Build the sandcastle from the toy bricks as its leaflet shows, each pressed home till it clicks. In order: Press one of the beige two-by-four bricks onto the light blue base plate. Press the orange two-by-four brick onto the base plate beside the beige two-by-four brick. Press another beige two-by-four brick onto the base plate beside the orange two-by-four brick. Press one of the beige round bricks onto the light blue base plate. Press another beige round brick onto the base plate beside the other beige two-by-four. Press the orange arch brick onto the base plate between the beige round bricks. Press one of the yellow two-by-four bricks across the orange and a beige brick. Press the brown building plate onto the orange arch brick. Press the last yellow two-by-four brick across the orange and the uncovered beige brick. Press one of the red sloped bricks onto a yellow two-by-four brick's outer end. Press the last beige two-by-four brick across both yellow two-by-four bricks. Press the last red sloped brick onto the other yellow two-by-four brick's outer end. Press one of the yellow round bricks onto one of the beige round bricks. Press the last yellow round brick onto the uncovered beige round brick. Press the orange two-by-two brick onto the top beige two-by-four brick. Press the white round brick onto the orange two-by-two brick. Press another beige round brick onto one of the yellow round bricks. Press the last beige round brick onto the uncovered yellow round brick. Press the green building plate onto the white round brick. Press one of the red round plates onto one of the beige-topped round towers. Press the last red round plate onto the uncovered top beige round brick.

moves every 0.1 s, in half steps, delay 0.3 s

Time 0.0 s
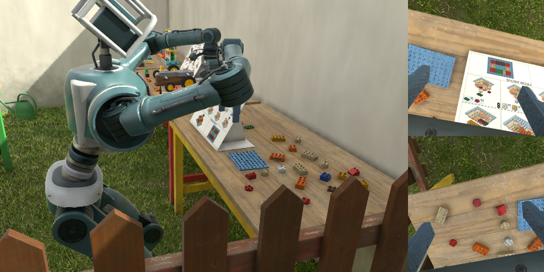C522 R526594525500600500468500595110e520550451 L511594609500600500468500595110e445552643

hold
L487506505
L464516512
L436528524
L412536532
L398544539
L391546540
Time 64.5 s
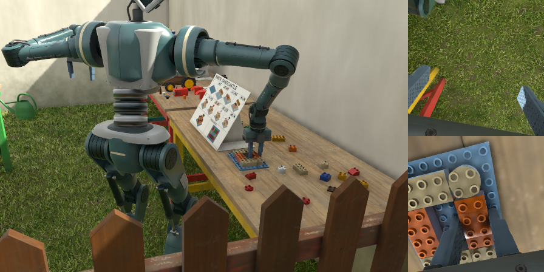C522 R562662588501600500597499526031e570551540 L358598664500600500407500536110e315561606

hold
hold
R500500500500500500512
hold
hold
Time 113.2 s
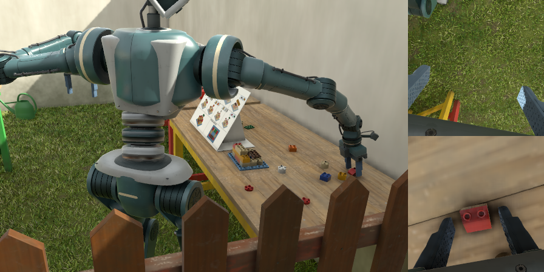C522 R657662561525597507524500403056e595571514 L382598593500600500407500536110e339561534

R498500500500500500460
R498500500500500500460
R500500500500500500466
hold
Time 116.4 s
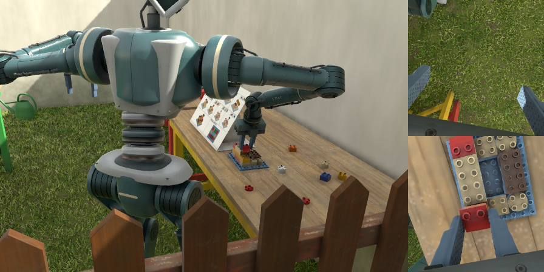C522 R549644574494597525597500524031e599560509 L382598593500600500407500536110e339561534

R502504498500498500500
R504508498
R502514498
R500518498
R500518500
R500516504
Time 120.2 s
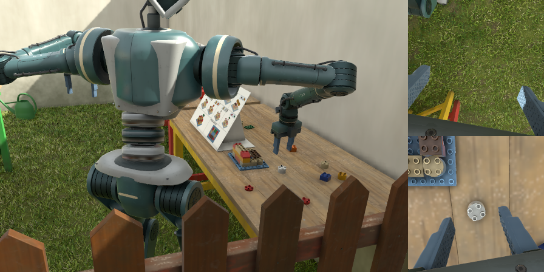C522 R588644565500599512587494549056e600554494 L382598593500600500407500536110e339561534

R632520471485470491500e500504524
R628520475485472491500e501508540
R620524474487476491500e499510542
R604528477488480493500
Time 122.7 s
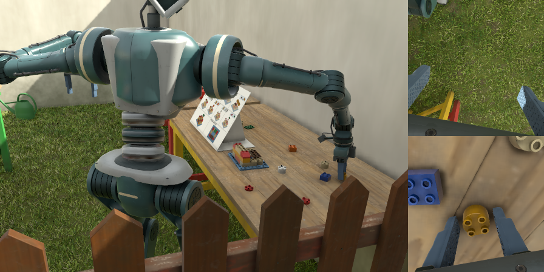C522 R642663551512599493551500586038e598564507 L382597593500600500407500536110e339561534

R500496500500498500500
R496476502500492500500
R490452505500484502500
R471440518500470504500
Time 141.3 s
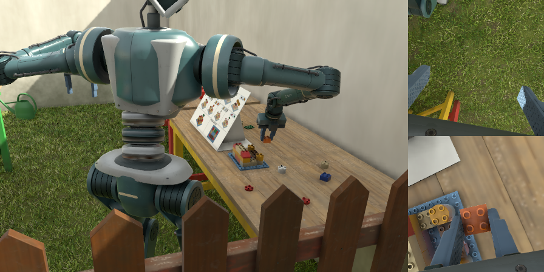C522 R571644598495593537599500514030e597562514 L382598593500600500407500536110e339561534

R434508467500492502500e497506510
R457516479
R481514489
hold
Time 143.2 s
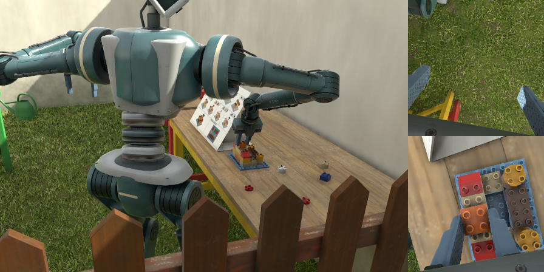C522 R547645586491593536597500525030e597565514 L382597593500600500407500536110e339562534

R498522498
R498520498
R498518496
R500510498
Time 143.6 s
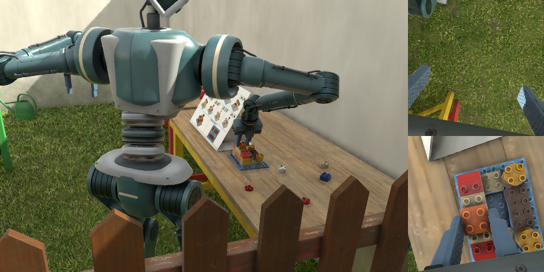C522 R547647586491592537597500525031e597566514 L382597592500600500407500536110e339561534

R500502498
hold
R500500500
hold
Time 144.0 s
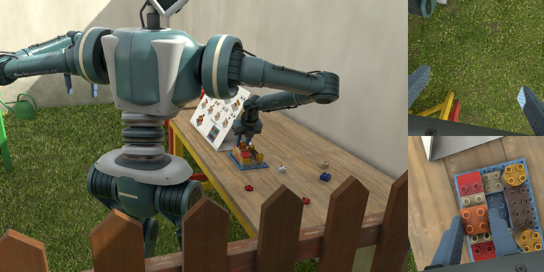C522 R547647586491592537597499525031e597566513 L382598592500600500407500536110e339562534

hold
R500500500498500500512
hold
hold
hold
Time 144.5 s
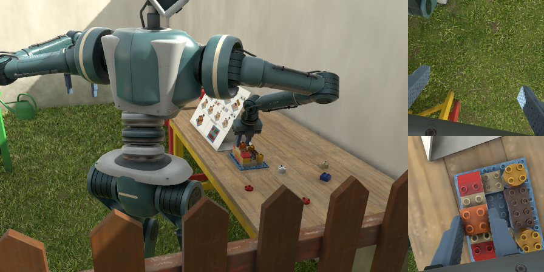C522 R547647586491593537597500525031e597566514 L382597593500600500407500536110e339562534

R500488500
R500468500
R513458493496496498513
R535468480494490496500
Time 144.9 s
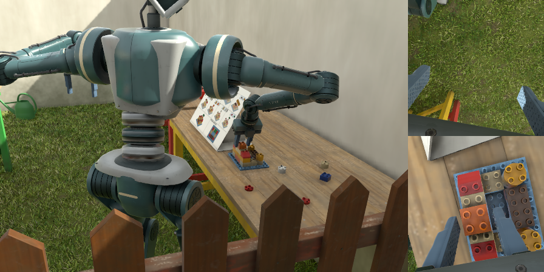C522 R547647586491593536597500525043e597566514 L382597593500600500407500536110e339562534

R560488466489484491500
R581508455483476487500
R594522450479470485500
R596532446477466484500e504482472
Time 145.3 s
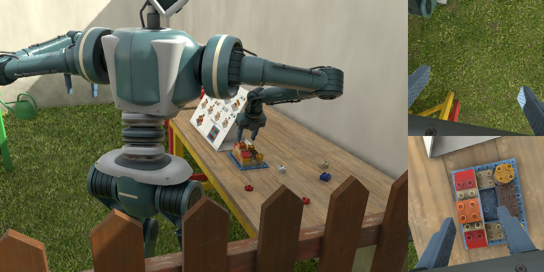C522 R550640584491594534596499528053e598562510 L382598593500600500407500536110e339562534

R594540446475464486500 Le498494498
R592546450475464488500
R577556455479470491500
R554568468484476493500
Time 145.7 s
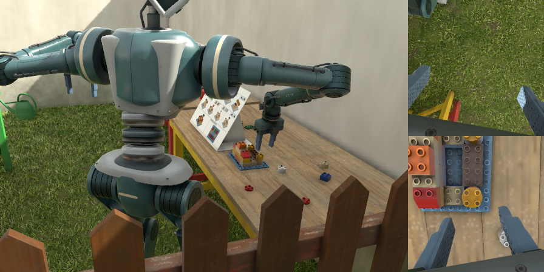C522 R568643573495598518588496547056e600558502 L382598593500600500407500536110e339562534

R531566482490484495500
R513556493
R502536498
hold
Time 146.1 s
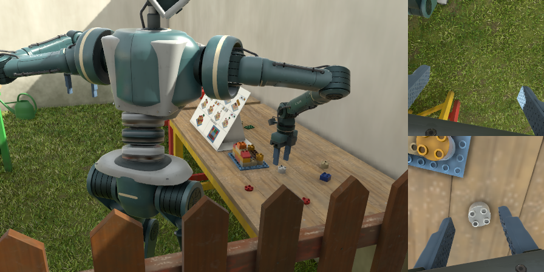C522 R585657564499600501574500567056e599559502 L382597592500600500407500536110e339561534

R500502500500500500500
hold
hold
R500500502500500500460
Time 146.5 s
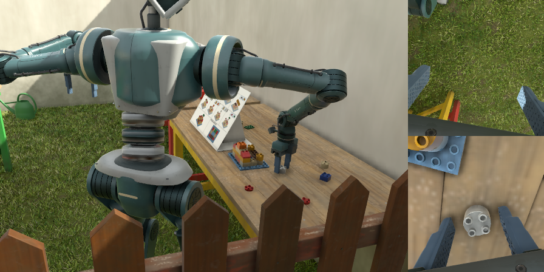C522 R586663563500600500573500568056e599562505 L382598593500600500407500536110e339561534

R500500502500500500460
R500500500500500500460
R500500500500500500460
R500500500500500500466
hold
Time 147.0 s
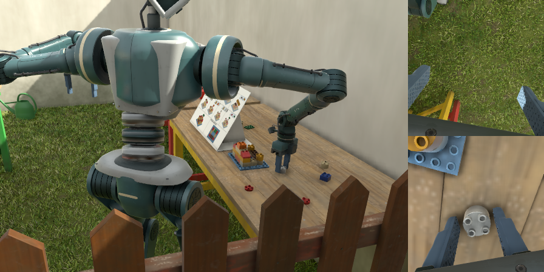C522 R586663563500600500573500568038e599562505 L382598593500600500407500536110e339561534

R496488502500496500500
R487468507500490500500
R473450516500478500500
R454442527500462500500
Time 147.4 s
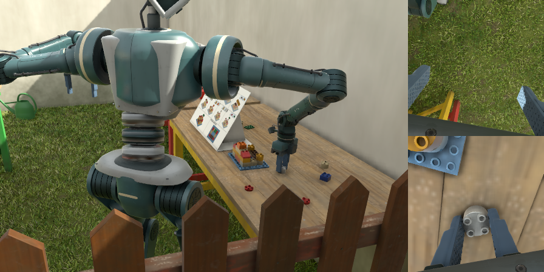C522 R586663563500600500573500568030e599562505 L382598593500600500407500536110e339561534

R440442534500450500500
R433446538500444500500e497480540
R433452538500440500500e495482546
R433454540500440500500
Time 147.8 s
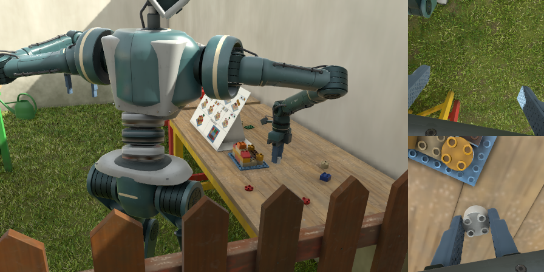C522 R578653567500600500558500582030e599560506 L382597593500600500407500536110e339561534

R431458539500440500500
R429462541500440500500
R429472539500448500500
R433484540500458500500
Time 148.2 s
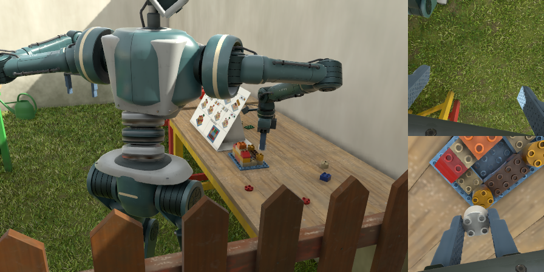C522 R564642576500600500518500598030e598557515 L382597593500600500407500536110e339560534

R450502531502468500500
R469520518502478500500
R485522507500488500500
R496512504
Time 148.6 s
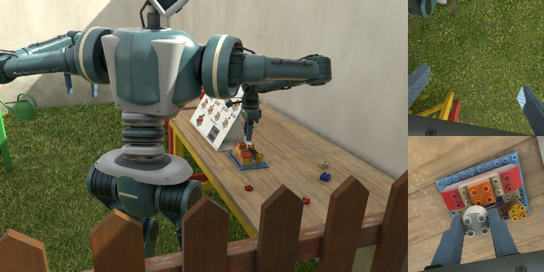C522 R550637584500600500483500598030e594556528 L382598593500600500407500536110e339560533

hold
hold
hold
R498500500
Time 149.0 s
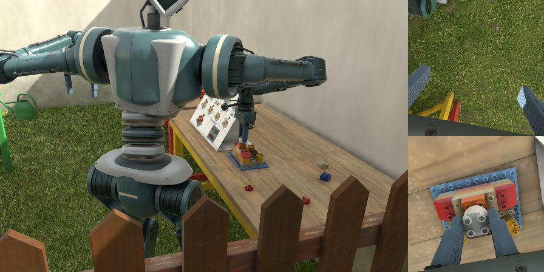C522 R547641586500600500475500597030e592558533 L382598593500600500407500536110e339560533

R494500500
R494502498
hold
hold
R500500500
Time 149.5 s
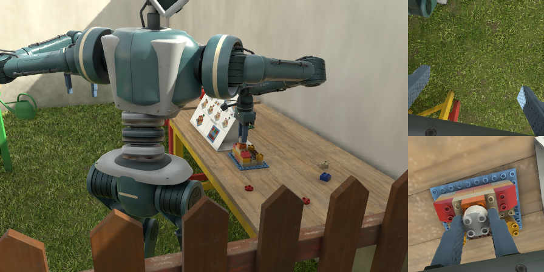C522 R547641586500600500475500597030e591558533 L382598593500600500407500536110e339560533

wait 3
R498502500
R498504500
R500506500
R500510500
R500514500
R500520498e498504504
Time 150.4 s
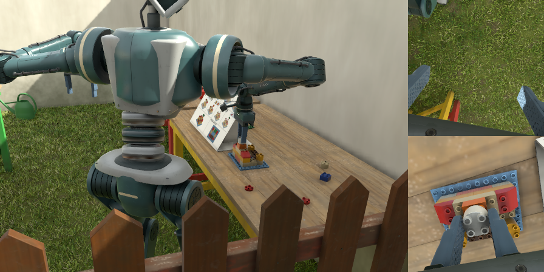C522 R546641586500600500475500597030e591558533 L382598593500600500407500536110e339560533

R500522498e498504504
R500520498
R500518498
R500510498
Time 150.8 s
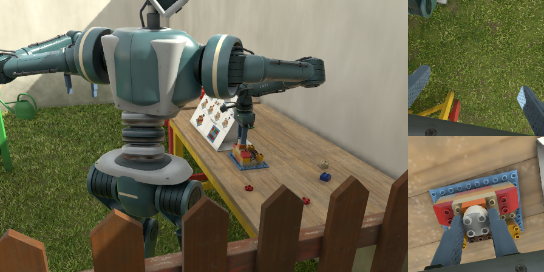C522 R546642586501600500475500597030e591558533 L382597592500600500407500536110e339560533

R500504500
R500502500
hold
hold
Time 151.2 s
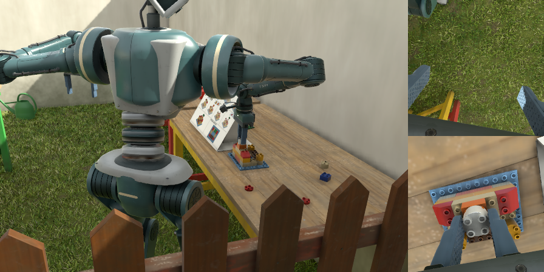C522 R546642586501600500475500597030e591558534 L382598592500600500407500536110e339560533

R500502500500498500513
hold
hold
hold
R500486500
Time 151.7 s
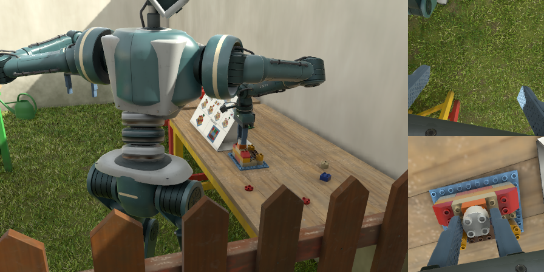C522 R546643586501600500474500597040e591558534 L382597593500600500407500536110e339560533

R502462500
R522454500500502500513
R552466496
R587488492
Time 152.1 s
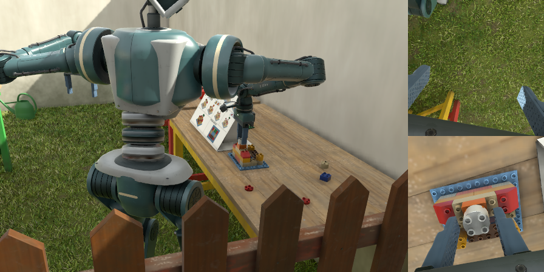C522 R546641586500600500474500597043e591558533 L382597593500600500407500536110e339560534

R617506490
R631520487
R637528485e516498445
R637532487
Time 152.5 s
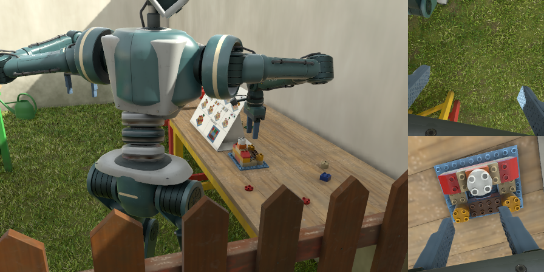C522 R559635585500600500475500597056e595554526 L382598593500600500407500536110e339560534

R637534489
R635538487
R637538487502498498500
R633540487
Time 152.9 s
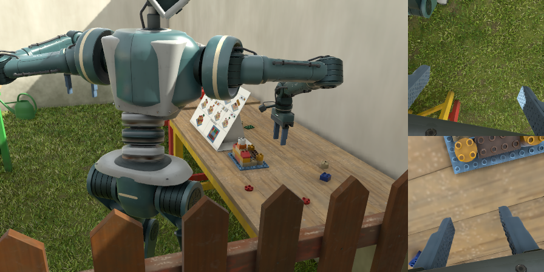C522 R588641581500600499475500597056e598555515 L382598592500600500407500536110e339561534

R631544489
R613546490500500498500
R593548492
R558550496
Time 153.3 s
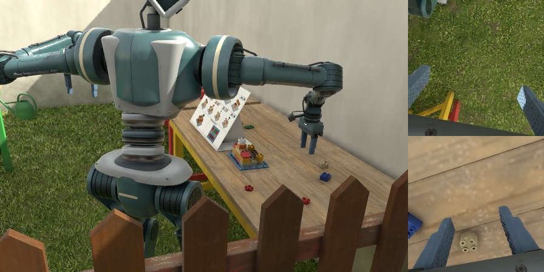C522 R613648578499600500475500597056e598559513 L382597593500600500407500536110e339561534

R524552500
R504540502
R498520502
hold
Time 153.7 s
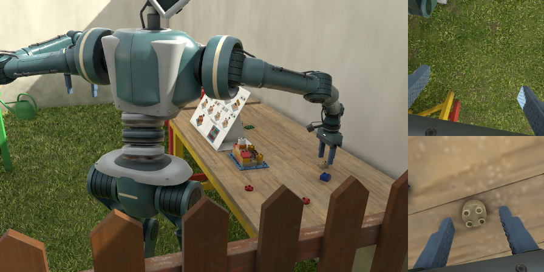C522 R633659576499600500475500597056e594568522 L382597593500600500407500536110e339561534

R500500500
hold
hold
hold
hold
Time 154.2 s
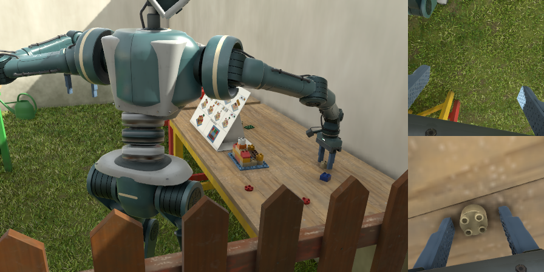C522 R633663576500600500475500597056e592572524 L382598593500600500407500536110e339561534

R500500502
hold
hold
R500500500
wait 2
R498498496
R496498494500500500460
R496498494500500500460
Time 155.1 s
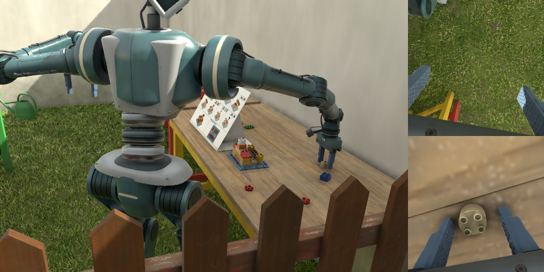C522 R633663576500600500475500597056e592572525 L382598593500600500407500536110e339561534

R498500498500500500460
R500500500500500500460
R500500500500500500466
hold
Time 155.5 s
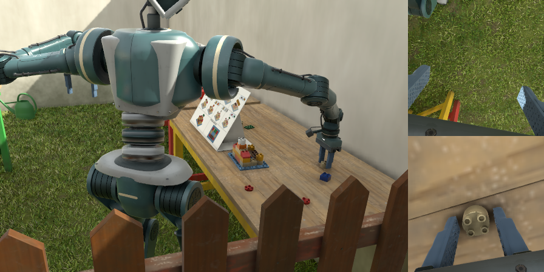C522 R632663575500600500475500597039e593571523 L382597593500600500407500536110e339561534

R498498502
R488480501
R472462500e518456471
R438452500
